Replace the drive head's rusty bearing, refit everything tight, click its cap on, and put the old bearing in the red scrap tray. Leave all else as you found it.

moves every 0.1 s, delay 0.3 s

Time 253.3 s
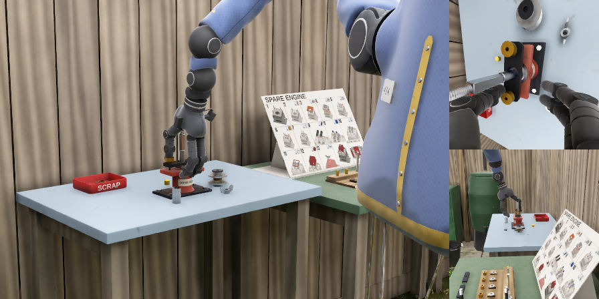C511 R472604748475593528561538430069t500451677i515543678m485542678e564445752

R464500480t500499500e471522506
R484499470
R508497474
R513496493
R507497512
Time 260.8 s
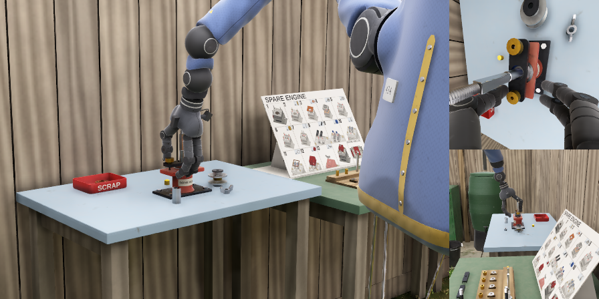C511 R466604748475593528561537430062t500458676i515543678m485542678e562448753

hold
hold
hold
R510499489
R518498481
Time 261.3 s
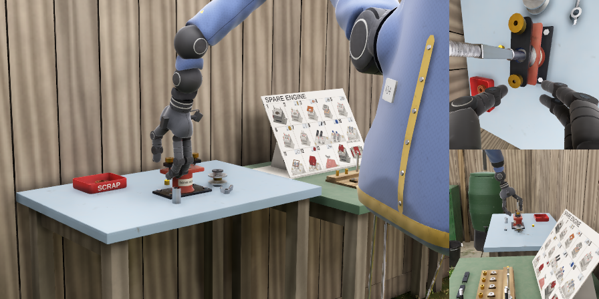C511 R461604745475593529561538430063t500457676i515543678m485542678e557452755

R514497493
R507498512
R510499520
R520499520
R527498509
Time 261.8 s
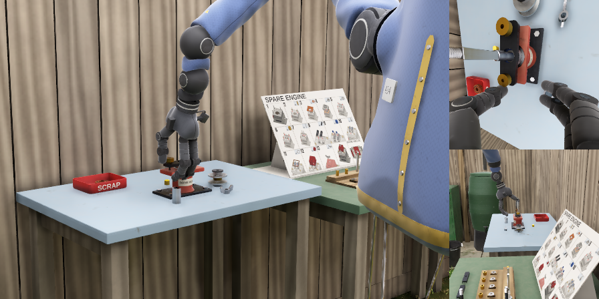C511 R466604741475593529561538430063t500457676i515543678m485542678e558451754

R526497499t500506500
R508498505t500507500
R487499513t500506500
R469500500e480517505
R463500479t500500499
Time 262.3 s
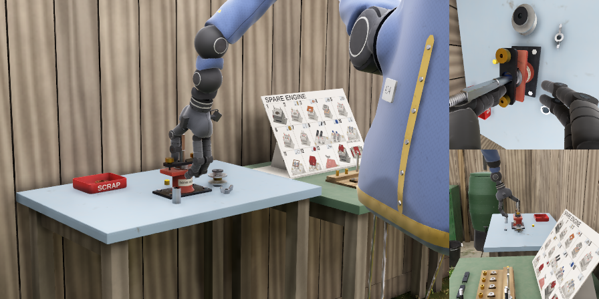C511 R475604748475593528561538430065t500455677i515543678m485542678e566445753

R484498470t500498500
R508497474
R514496493
R508498512
R510499521
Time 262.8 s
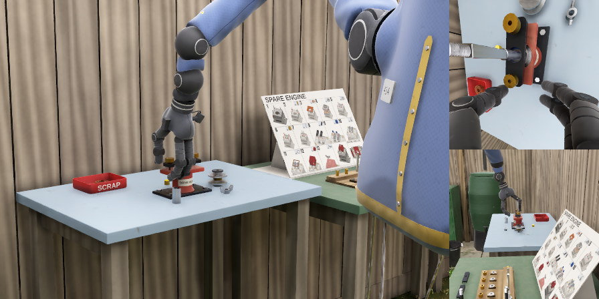C511 R464605742476593529561537430063t500457676i515543678m485542678e558452754

R520499521
R527498509
R526498499t500505499
R509498505t500507499
R487498513t500505499
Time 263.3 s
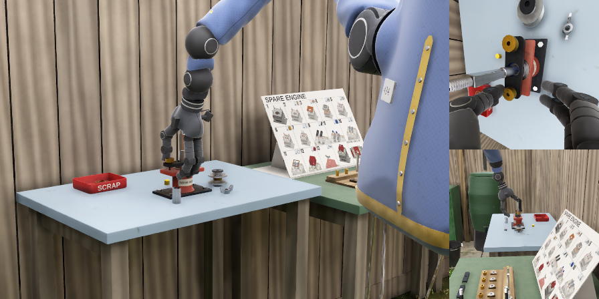C511 R470605748476593528561538430069t500451677i515543678m485542678e562448753

R469500500t500503500
R464500479t500501500
R484499470t500499501
R508498474
R513496493t500498500
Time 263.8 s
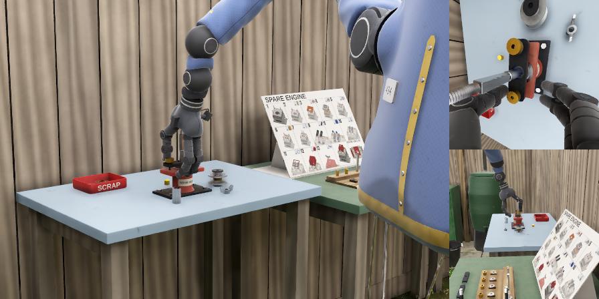C511 R466604748475593528561537430062t500458676i515543678m485542678e563449754

R508497512
R510499521
R520500520
R528499511e514486495
R527498500t500506500
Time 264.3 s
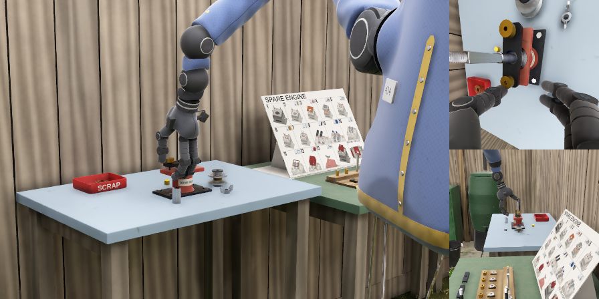C511 R466604743475593528561538431065t500455677i515543678m485542678e560451755

R509497505t500508500
R490498515
R488500515
R496500507t500500499
Rt500499500
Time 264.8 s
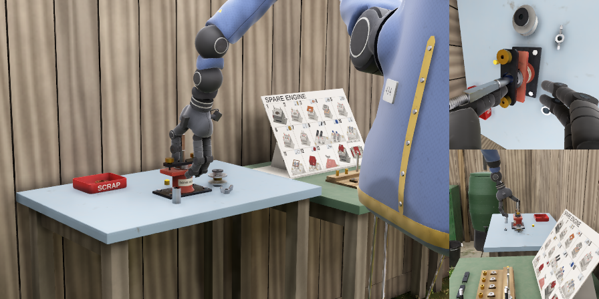C511 R474604749475593529561538430063t500457677i515543678m485542678e566445752

Rt500498500
hold
hold
Rt500499500
R502498499
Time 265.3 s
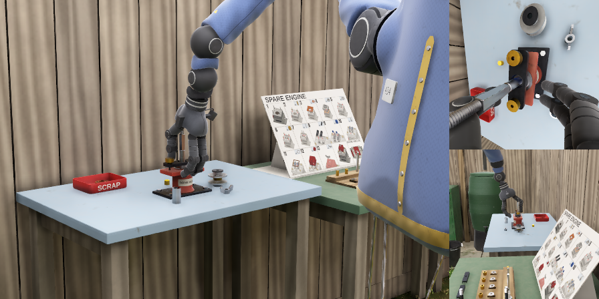C511 R471604752476593529561538430063t500457677i515543678m485542678e565446753

hold
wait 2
R501487499
R501476500
R504469502
R508472505
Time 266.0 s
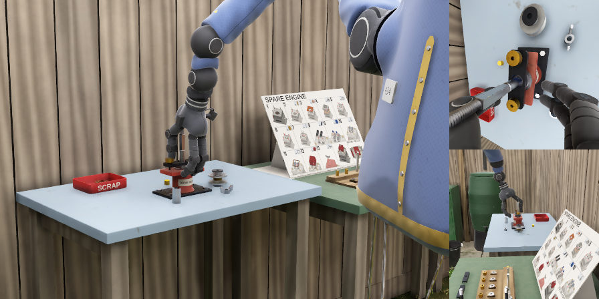C511 R471604752476593529561538430064t500456677i515543678m485542678e565446753

R514483512
R519497516
R515512513
R507524506
R502524501
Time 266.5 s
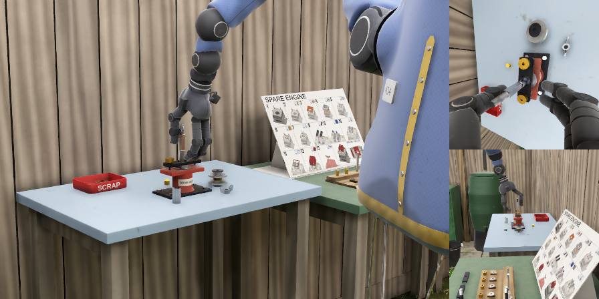C511 R475593755475593529561538430064t500456677i515543678m485542678e573437749

R501517500
R501509498
R502504498
hold
R501499500
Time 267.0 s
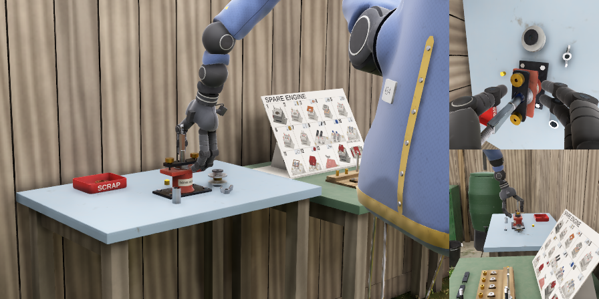C511 R478603759476593528561537430064t500456677i515543678m485542678e573442752

hold
hold
hold
R510498489
R517498482500501500500
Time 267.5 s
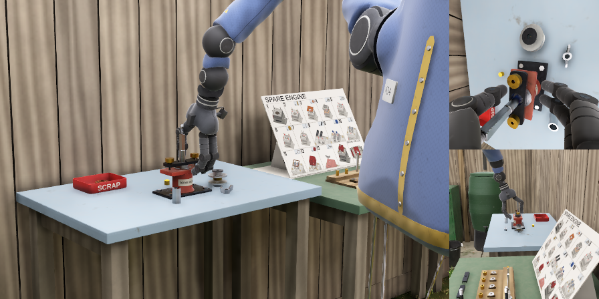C511 R478604759475593528561538430064t500456677i515543678m485542678e572443752

R513498495
R506498513
R510499520t500501500
R521499519
R528498509
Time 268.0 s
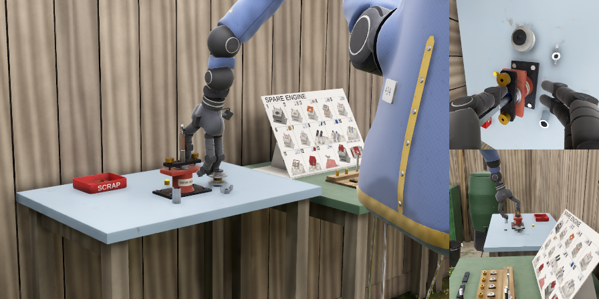C511 R482604755476593529560538430064t500456677i515543678m485542678e573442752

R525497499t500506500
R507498505t500506499
R487499514
R469500500t500500499
R463500479t500499500
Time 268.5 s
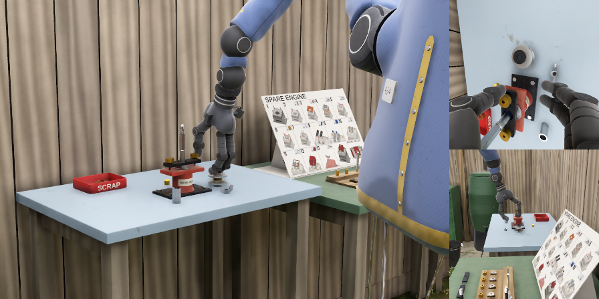C511 R491604762476593529560538430066t500454677i515543678m485542678e580438750

R483498470
R507497474
R513497493
R507498512
R511499521t500499501
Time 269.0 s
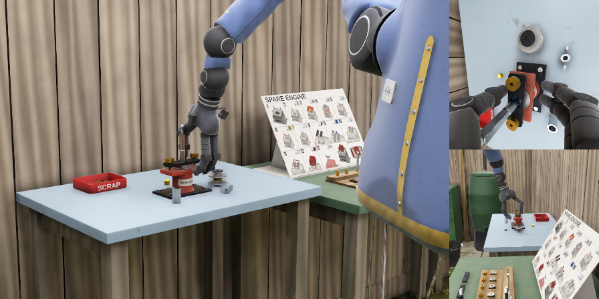C511 R480605758476593528560537429063t500457676i515543678m485542678e573443752

R521499520
R528498509t500503500
R525498499t500506499
R508498506t500507499
R487499514t500506499
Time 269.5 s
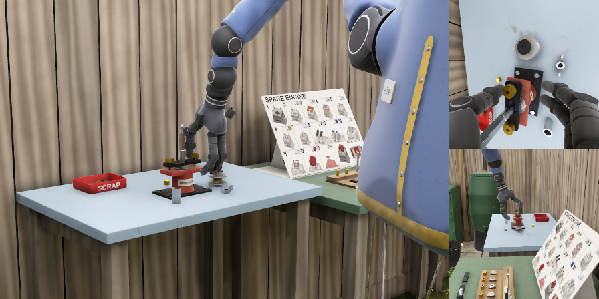C511 R486604761476593529561537430069t500451677i515543678m485542678e577440751

R469500500t500501500
R463500479t500499500e471517508
R483498470t500498500
R507497475
R513497493
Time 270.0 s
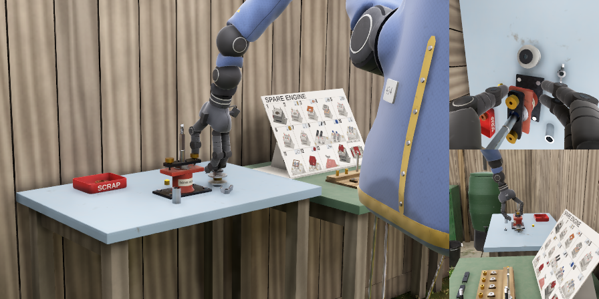C511 R485604764476593528560537430062t500458676i515543678m485542678e577441751

R508498512
R511499521
R520499520
R527498509t500504500
R526498499t500506500
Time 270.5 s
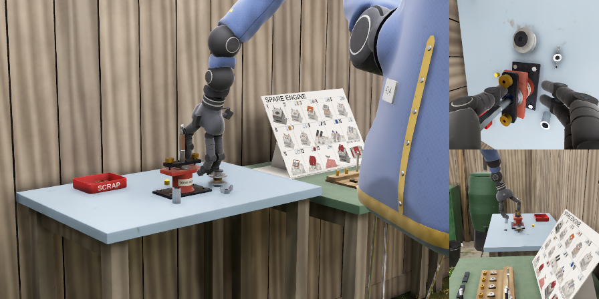C511 R482604757476593529561538430065t500455677i515543678m485542678e573442752

R508498505t500506500
R488499514t500505500
R469500501t500501500
R462500481t500499500
R473498480
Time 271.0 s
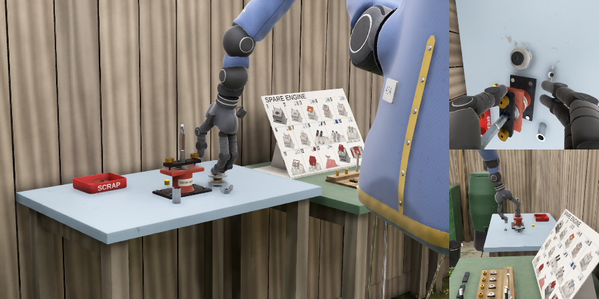C511 R491604763475593529560538430064t500456677i515543678m485542678e580438750

hold
R501497498
hold
R503499498
R510499489
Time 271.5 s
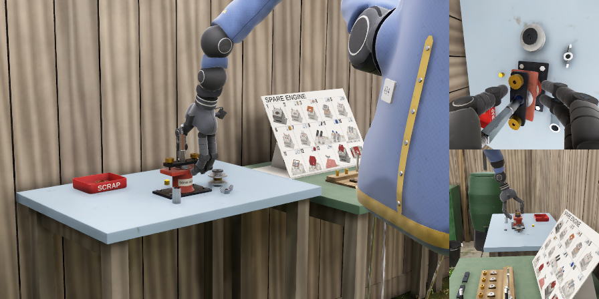C511 R478604759476593529560537429063t500457677i515543678m485542678e572444753

R516498482
R513498494
R507498512
R511499520
R520499519
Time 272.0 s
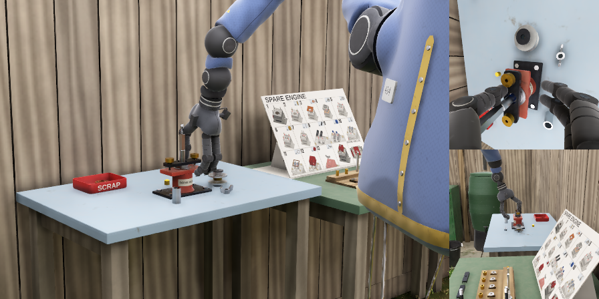C511 R481604755476593529560538430064t500456677i515543678m485542678e573442752

R527498508
R525497499t500506499
R508497505
R487499514t500504499
R469500500t500501500
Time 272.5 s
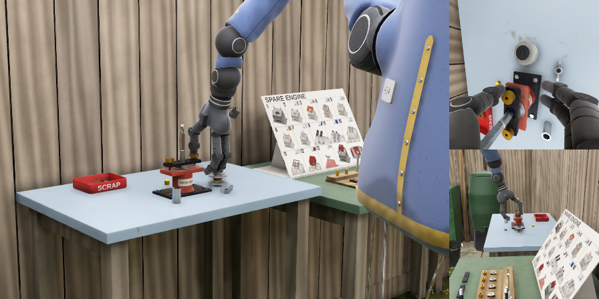C511 R489604762476593529561537430068t500452677i515543678m485542678e578439750

R463500479t500499501
R482498469
R507498474t500499500
R514497493
R508498512
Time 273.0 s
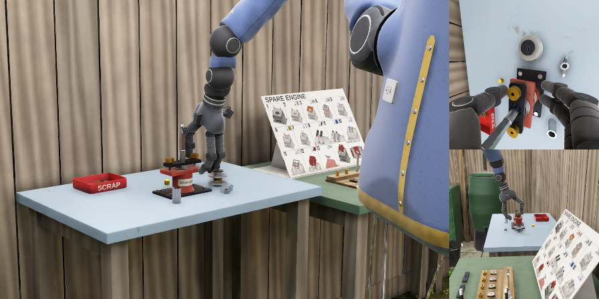C511 R481604761476593528560537429063t500457677i515543678m485542678e574443752

R511499521
R520499520
R528498509
R526497499t500506500
R508497505t500507499
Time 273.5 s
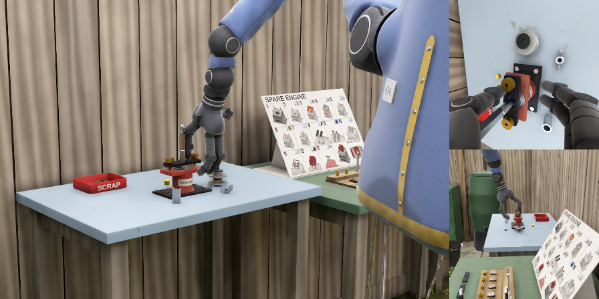C511 R483604759476593528561538430068t500452677i515543678m485542678e575441752

R487499514
R468500501t500501500
R463500479t500499501
R483498470
R507498474t500499500
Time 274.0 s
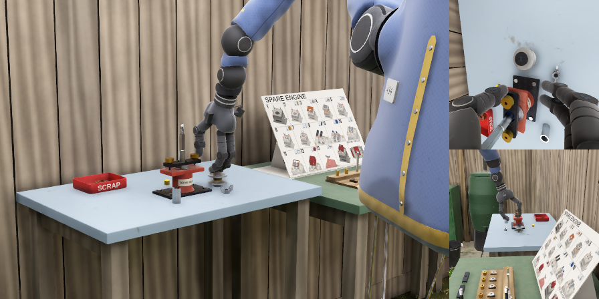C511 R489604764475593529560538430062t500458676i515543678m485542678e579439751

R513497493
R508498512
R511499521
R520499520
R528498509
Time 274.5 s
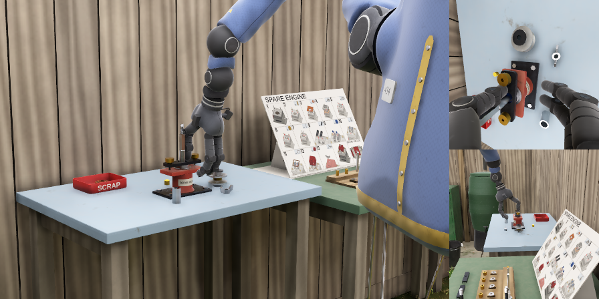C511 R482604755476593529560538430064t500456677i515543678m485542678e574442752

R526497499t500506499
R508497505
R487499514t500504500
R468500501t500501500
R461500481t500499501
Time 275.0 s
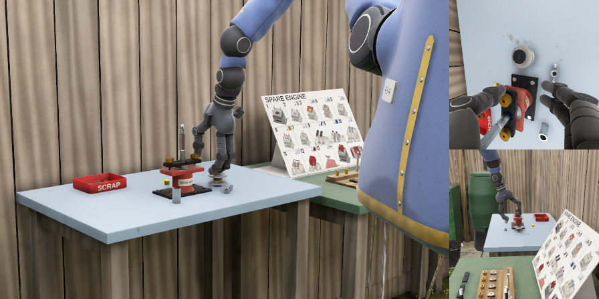C511 R491604762476593529560538430066t500454677i515543678m485542678e580438750

R474499480t500499500
Rt500499500
hold
R502497500
hold
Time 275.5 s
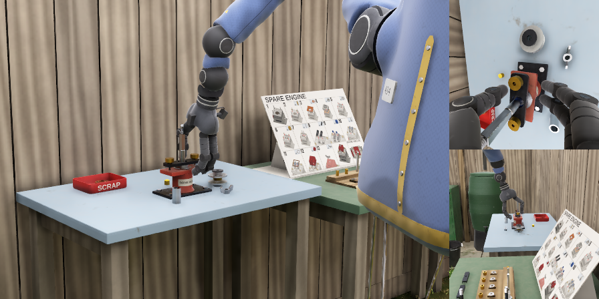C511 R478605760476593528560537429064t500457677i515543678m485542678e572444753

hold
R500499499
R500499499
hold
hold
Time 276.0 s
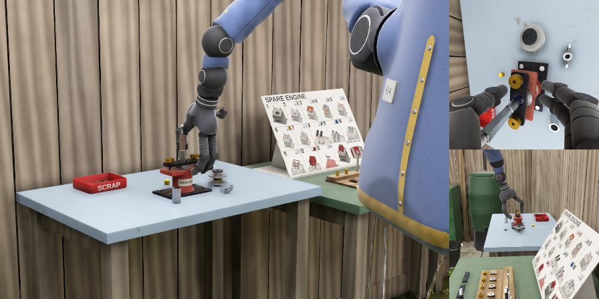C511 R478604759476593529560537430064t500456677i515543678m485542678e572444753

hold
R510498489
R518498481e503494497
R514497493
R507498512
R510499521
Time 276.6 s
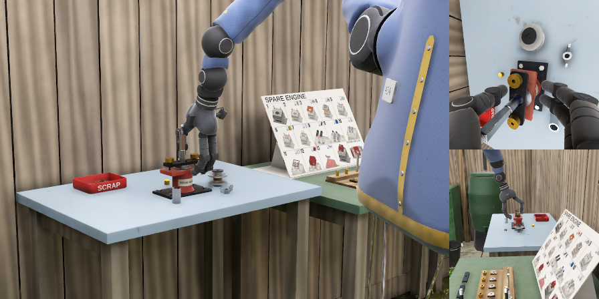C511 R479604758476593529560537430064t500456677i515543678m485542678e573444753

R520499520
R527498509
R525497499t500505500
R508497505
R487499513t500505500
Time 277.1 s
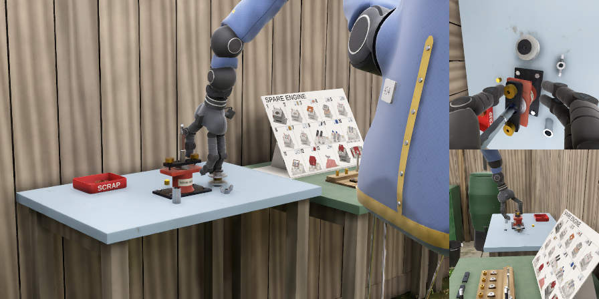C511 R485605762476593529561537430068t500452677i515543678m485542678e577440751

R469500500t500501500
R463500479t500499500
R483498470
R508498475
R514497493
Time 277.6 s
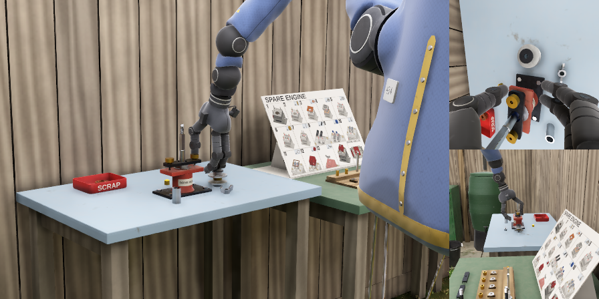C511 R485604764476593528560537430062t500458677i515543678m485542678e576441751

R507498512
R510499521
R520499520
R527498509t500503499
R525497499t500505499
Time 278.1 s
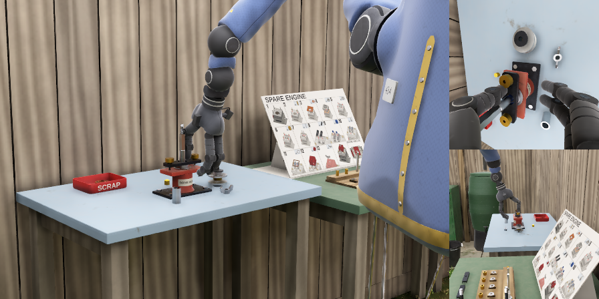C511 R482604757476593529561538430065t500455677i515543678m485542678e574442752

R508497505t500506499
R487499513
R469500500t500501500
R464500480t500499501
R483499470
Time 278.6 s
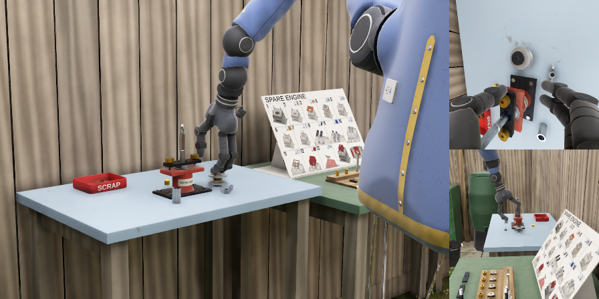C511 R491604763475593529560538430064t500456676i515543678m485542678e580438750

R507498475t500499500
R513497493
R508497512
R511499520
R521499521
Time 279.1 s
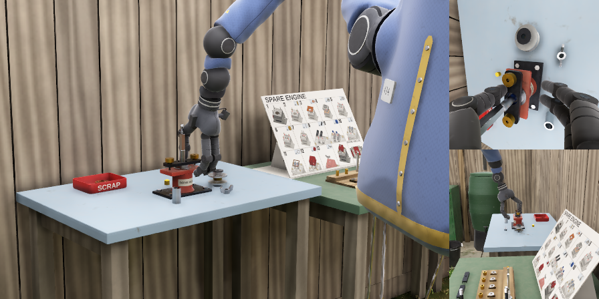C511 R481604756476593529560537429065t500455677i515543678m485542678e573443752

R527499509
R525497499t500505500
R509497505t500507500
R491498516
R488500515t500501500
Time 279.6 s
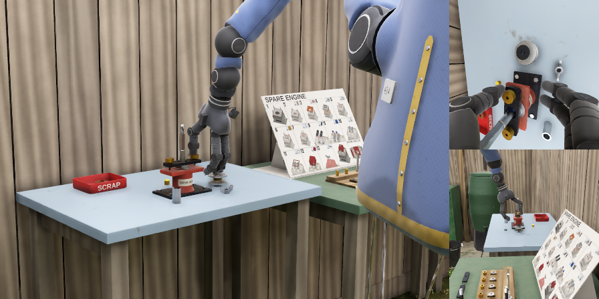C511 R488605762476593529561537430069t500451677i515543678m485542678e579440751

R495500506t500499500
hold
hold
hold
hold
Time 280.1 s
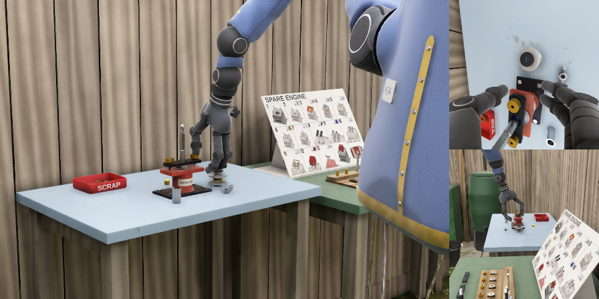C511 R488605767476593528560537429063t500457677i515543678m485542678e579440751

hold
R502498499
R502498499
hold
hold
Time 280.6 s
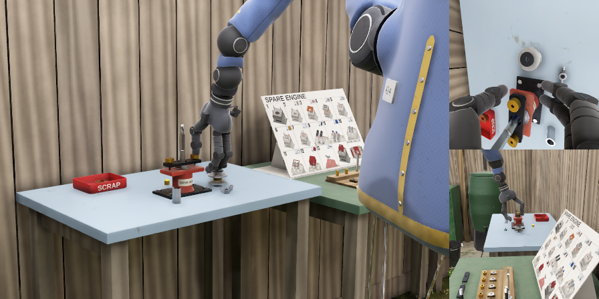C511 R488604767476593529560537430063t500457677i515543678m485542678e579440751

R498487500497497497500
R495476500493494494500t500504500i500495500m500495500
R492470501489490489500t500512500i500487500m500488500
R489471501486488486500t500512500m500488500
R485479500486487485500t500513500i500487500m500487500
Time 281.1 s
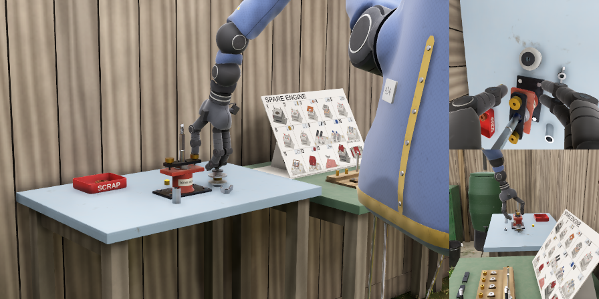C511 R487601767478594525563533430063t500457677i515543678m485542678e580439750

R485492499488488486500t500503499i500497499m500497499
R489508500492491489500t500506499i500495499m500495499e458514503
R493517500495495492500t500501500i500499500m500499500
R498516499497497496500t500505499i500496499m500496499
R500510499499499499500t500502500i500498500m500498500
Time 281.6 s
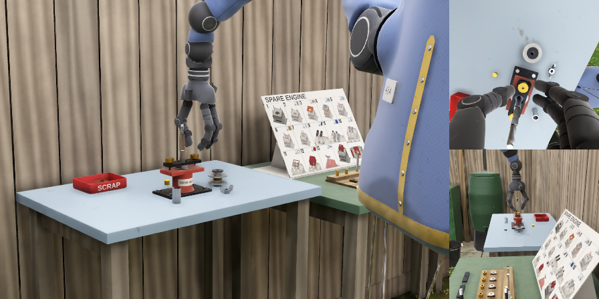C511 R481592766499600500581501442035t500470676i515528678m485528678e570436747

R502503499
R501500499t500504499i500497499m500497499
Rt500501500i500499500m500500501
Rt500503499i500497499m500498499
R501499499t500499501i500501501m500501501
